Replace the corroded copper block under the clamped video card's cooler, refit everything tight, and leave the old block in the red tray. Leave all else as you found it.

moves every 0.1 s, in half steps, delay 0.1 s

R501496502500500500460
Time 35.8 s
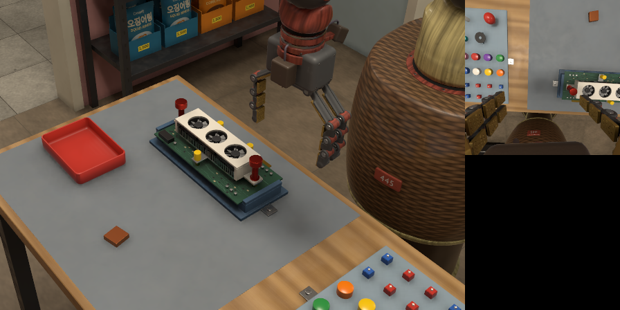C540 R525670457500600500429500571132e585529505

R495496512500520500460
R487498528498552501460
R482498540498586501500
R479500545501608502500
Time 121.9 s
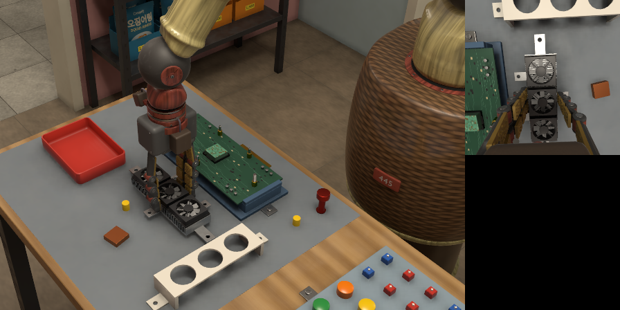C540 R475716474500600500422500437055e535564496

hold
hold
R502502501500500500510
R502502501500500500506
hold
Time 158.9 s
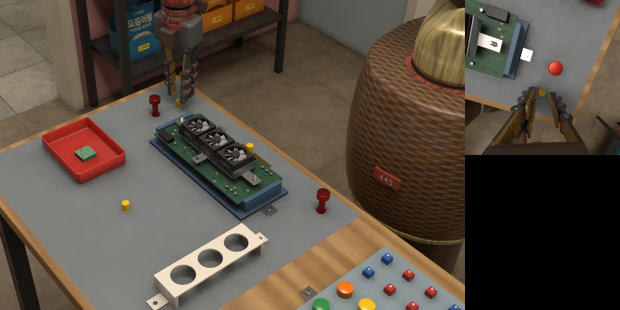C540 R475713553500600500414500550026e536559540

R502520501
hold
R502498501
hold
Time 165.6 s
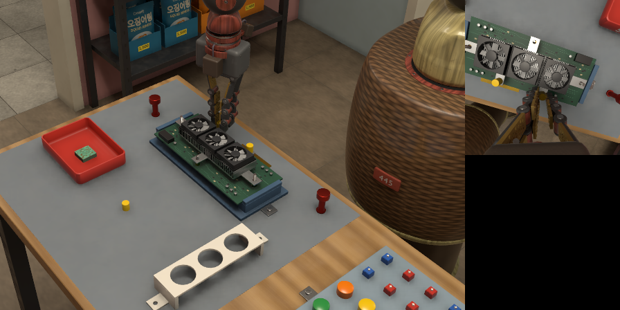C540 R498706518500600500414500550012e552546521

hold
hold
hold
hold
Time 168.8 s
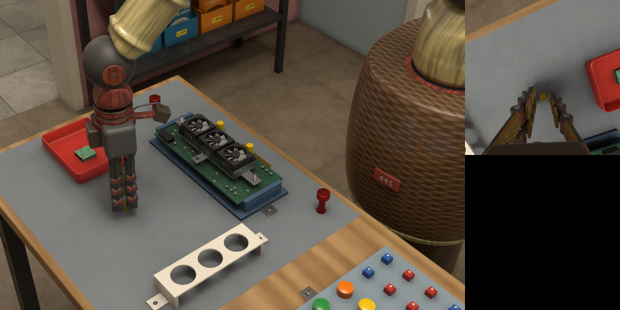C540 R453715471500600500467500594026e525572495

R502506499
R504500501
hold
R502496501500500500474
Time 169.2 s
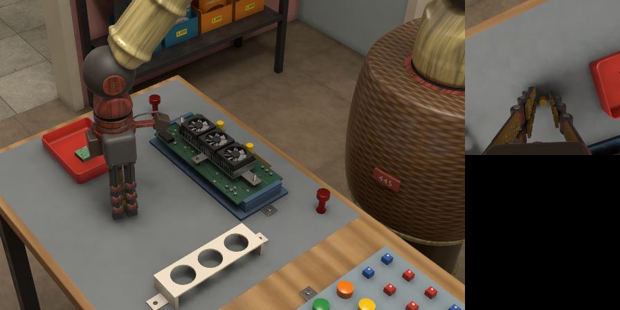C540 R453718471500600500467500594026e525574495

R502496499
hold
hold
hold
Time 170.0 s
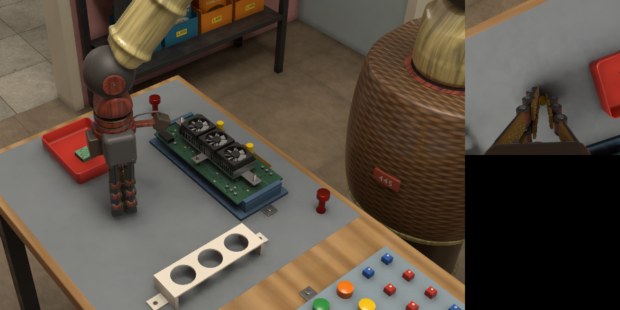C540 R453718471500600500467500594013e524574495

hold
hold
hold
R502484501
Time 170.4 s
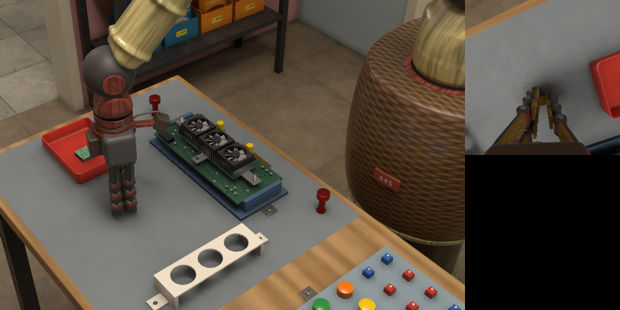C540 R453718471500600500467500594012e524574495

R504466501
R510436506
R520414513
R541406528
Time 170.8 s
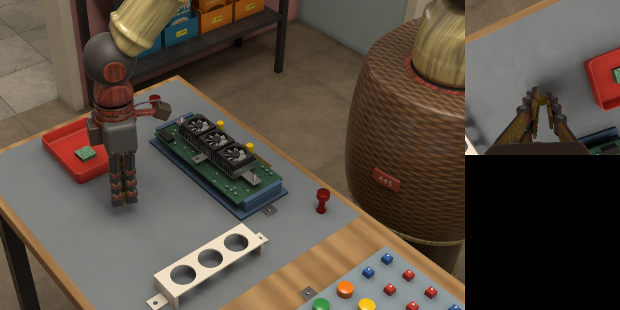C540 R454707472499600499467500594012e529567497

R563416543
R582440557
R589458561
R595480565
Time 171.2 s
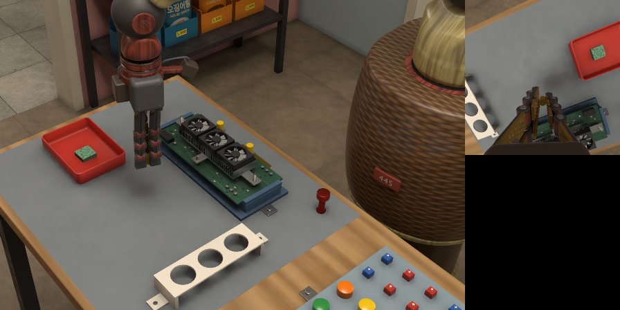C540 R469694482499600499467501594012e542552504

R592494564
R579512553
R556524537
R530540519
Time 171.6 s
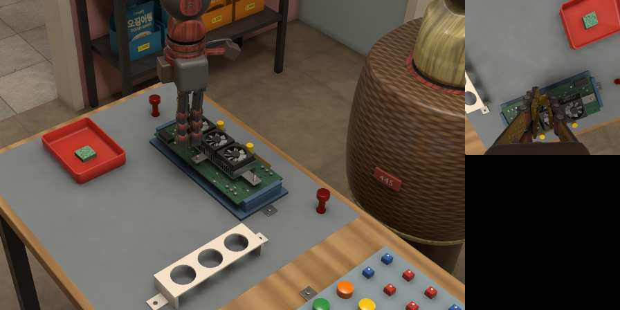C540 R484696492500600499467501594012e550547509

R512544507
R504532501
hold
hold
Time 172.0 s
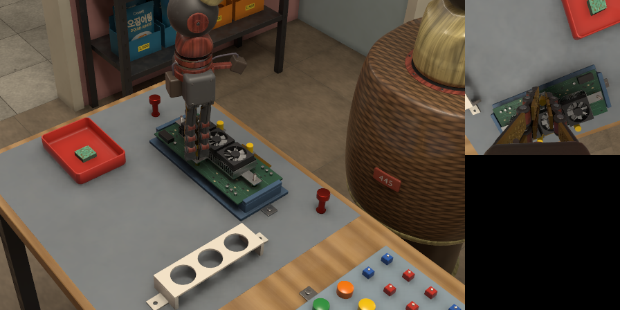C540 R485703493500600500467500594012e547550508

R504494501
hold
hold
R500500500
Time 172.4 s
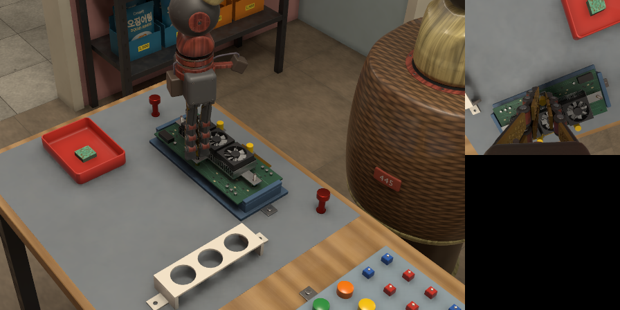C540 R485703493500600500467500594012e547550508

R501502502
R502504501
R502506501
R502508499
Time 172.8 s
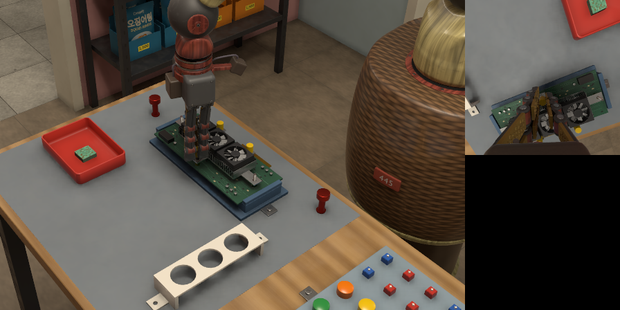C540 R485704493500600500467500594012e546550508

R502508499
hold
hold
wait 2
R504502501
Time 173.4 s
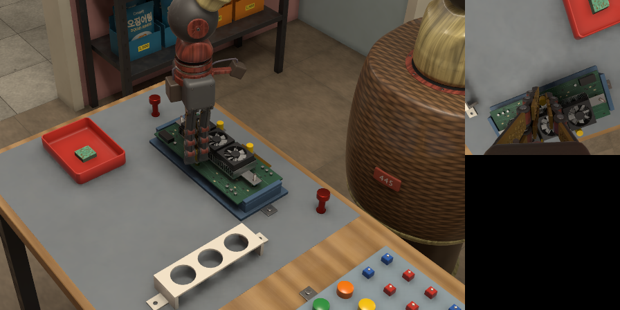C540 R485706493500600500467500594012e545551508

R504506501
R504510501
R504512501
R504516501
R502518501
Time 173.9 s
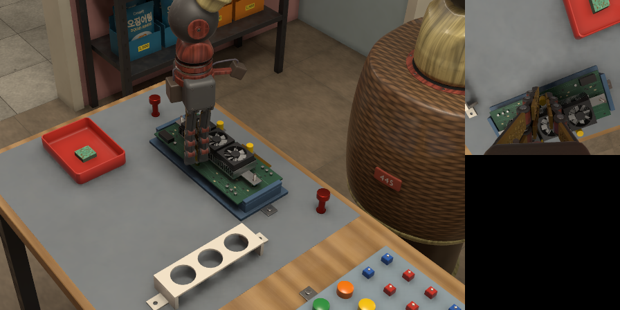C540 R485706493500600500467500594012e545552508

hold
hold
R502510501
R502504501
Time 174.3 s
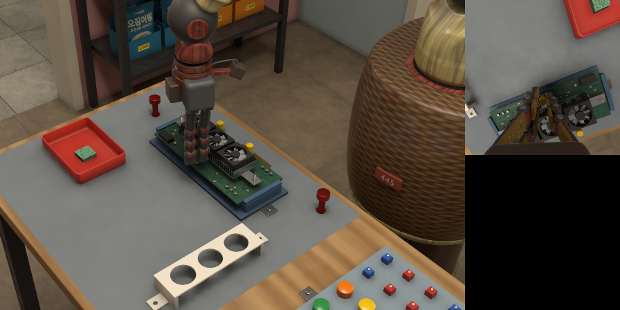C540 R485706493500600500467500594012e544552508

R502498501
R502494501
hold
R502492501
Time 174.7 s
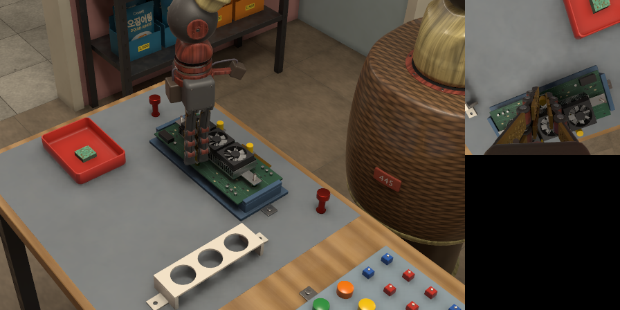C540 R485706493500600500467500594012e545552508

hold
hold
R502492501502500499514
hold
hold
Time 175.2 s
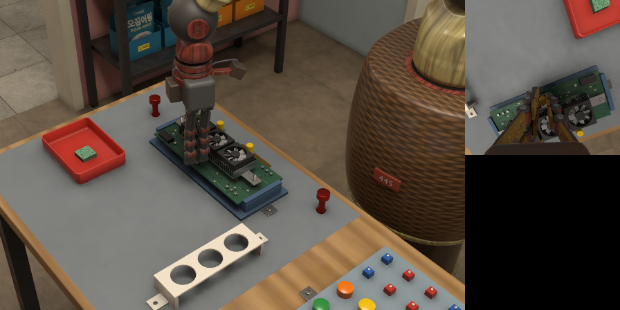C540 R485706493500600500467500594012e545551508

hold
hold
R504498499
hold
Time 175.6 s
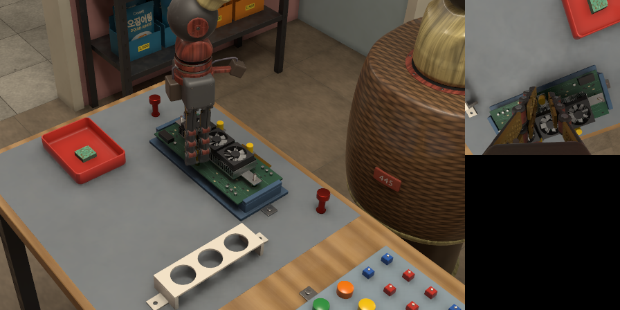C540 R485705494500600500467500594026e545551508

hold
R504480499
R504448501
R503432489499496502540
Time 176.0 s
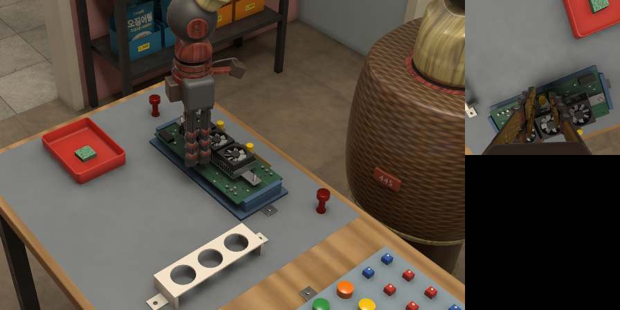C540 R485703493501600500467500594026e548549508

R506442469499494502540
R513468441500490500540
R515484411502488499540
R516492392499484498540
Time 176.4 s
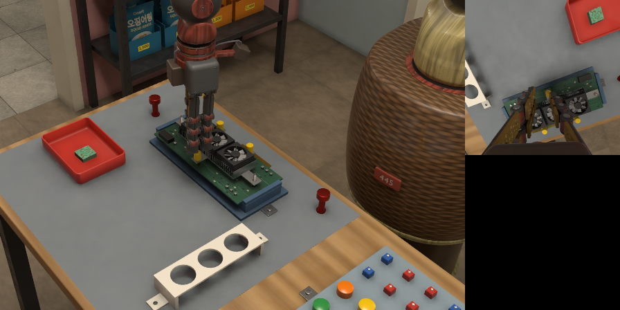C540 R486694488499600500463500593029e552545507

R519496385500484500537
R519496387498484501500
R521498387498486501500
R521504388498486499500
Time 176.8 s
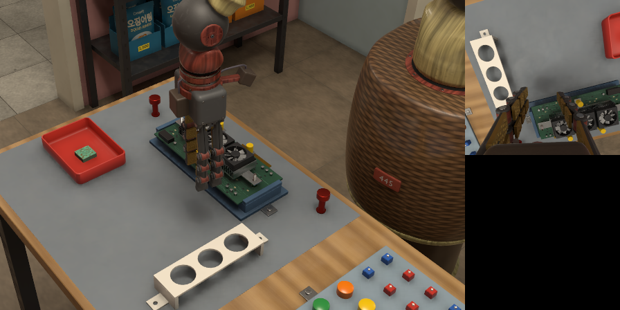C540 R489694465500600501454499589062e553547496

R520512389498486499500
R516528398498484501500
R514548413498484501500
R511558443498486501500
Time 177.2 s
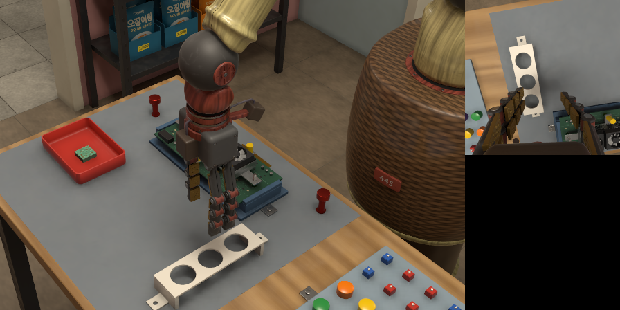C540 R492696443500600501445499583073e553551484

R507554471498488501500
R502534493498492501500
R501514502
R499500502498498501500
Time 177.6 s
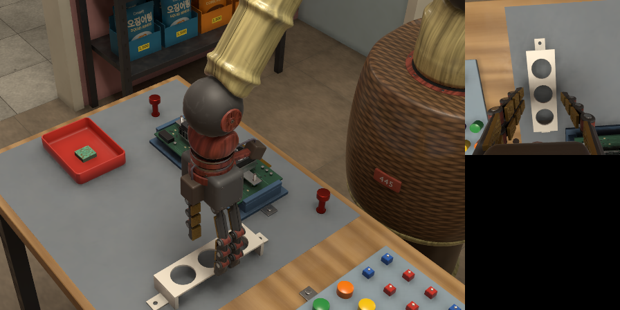C540 R493708435500600501438499578073e549559477

hold
hold
hold
hold
hold
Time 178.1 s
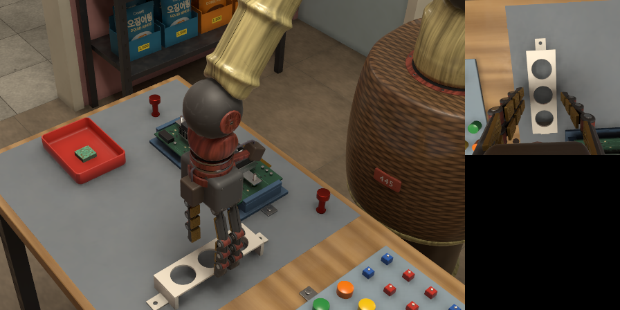C540 R493708435500600500437500578073e549559477

R501496504
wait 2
R501498502
hold
R501500502
R501512502
R501526502
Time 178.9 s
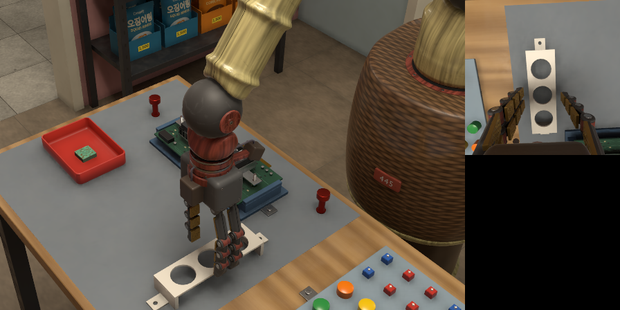C540 R493708435500600500437500578073e549560477

R502528501
R501518502
R502506501
R503500503
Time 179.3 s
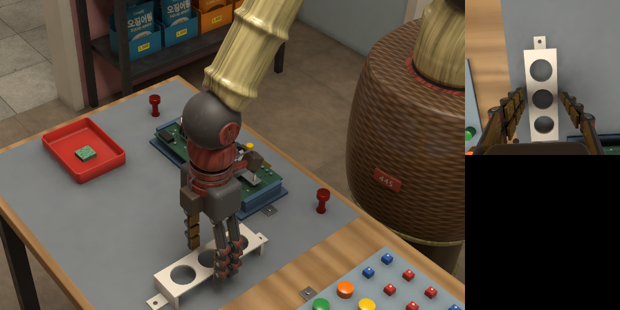C540 R493713435500600500437500578073e547563475

hold
R501498502500500500478
hold
hold
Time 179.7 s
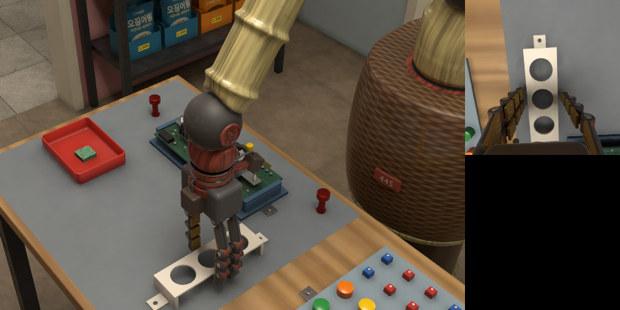C540 R493714435500600500437499578073e547563475

hold
hold
hold
hold
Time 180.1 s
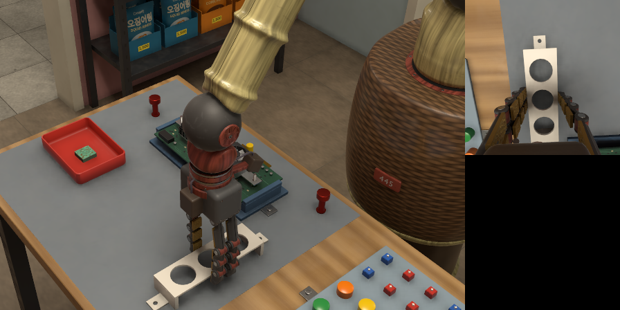C540 R493714435500600500437499578057e547563475

hold
R502496501500500500493
R502496501500500500504
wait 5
R501478502
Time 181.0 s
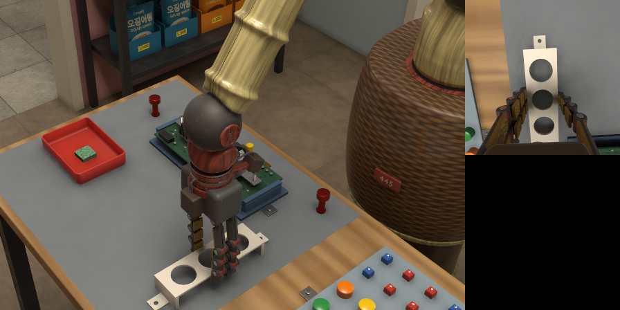C540 R493713435500600501437499578057e547563475

R501458502
R501430502
R502416506500496500500
R500412516500480500500
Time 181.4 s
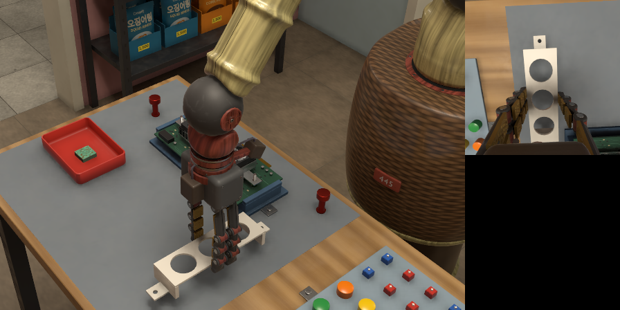C540 R493705435499600500437499578057e549558477

R501420535499462498500
R501438566499446498500
R502454593500436500500
R505474611502432499500
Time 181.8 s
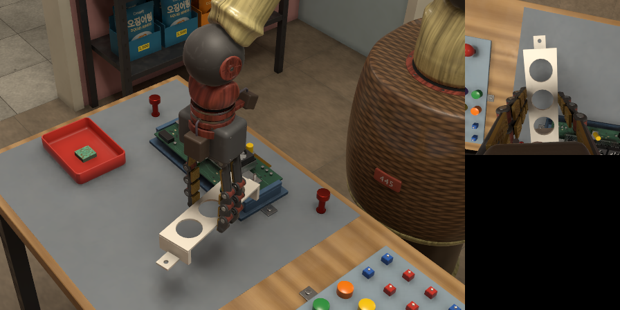C540 R493690444500600499418500557057e556548486

R505486617502430499500
R503496617502430499500
R503498617502430501500
R505498617502430501500
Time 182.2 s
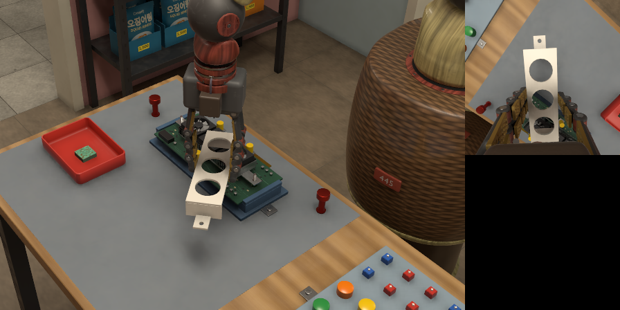C540 R494688470500600499400500506057e559542501

R505498617502430501500
R504500615502430499500
R503502611502432501500
R504512590502438501500
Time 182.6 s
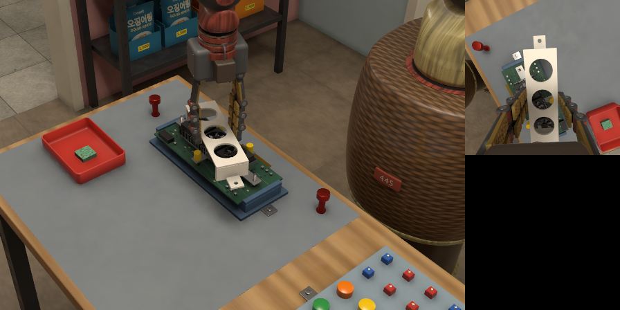C540 R495688492500600499409500458057e561539511

R503524565502448501500
R503540534504468499500
R501544512
R502530501
